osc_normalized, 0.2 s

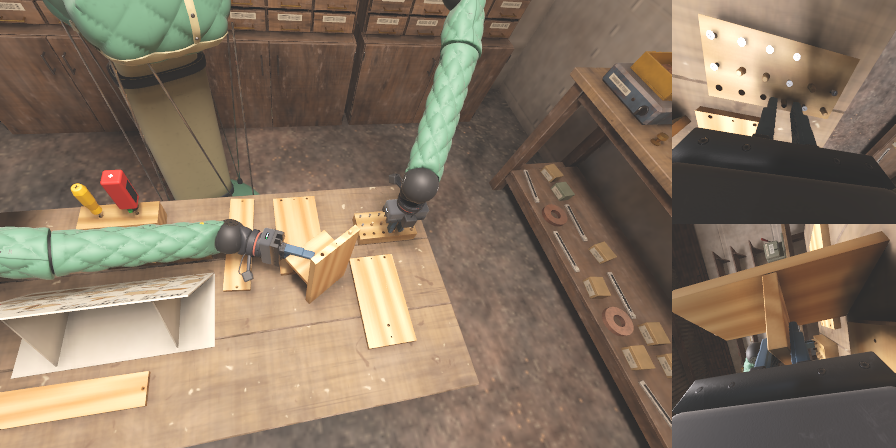R 686 48 117, 75 66 1, 1 0 -100, 16. L 722 332 61, 0 0 -100, 43 90 0, 20. Base. Camera 950 -182 868, -35 39 -85, 58 80 13

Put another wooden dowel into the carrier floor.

[0.000, 0.000, 0.000, 0.000, 0.000, 0.000, 1.00, 0.000, 0.001, -0.017, 0.000, 0.000, 0.000, 0.64, 0.000, 0.000, 0.000]
